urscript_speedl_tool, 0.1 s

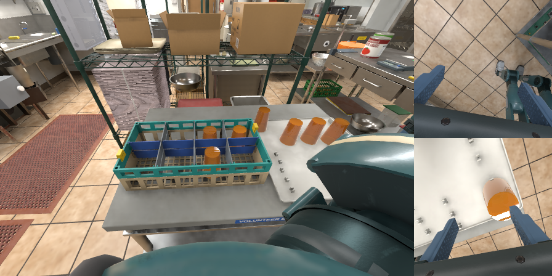R 642 360 356, -1 100 2, 99 1 -11, 78. L -551 261 -31, 0 100 0, 84 0 55, 110. Base. Head -33 42. Camera 517, 0 67 74, 100 0 0

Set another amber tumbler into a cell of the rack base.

speedl(in_tool([-0.016, 0.094, 0.008, 0.00, 0.00, 0.00]), a=5) # right
rq_move(75) # right
speedl(in_tool([0.000, 0.000, 0.000, 0.00, 0.00, 0.00]), a=5) # left
rq_move(0) # left
set_base([0.000, 0.000, 0.00])
set_head([0.00, 0.00])
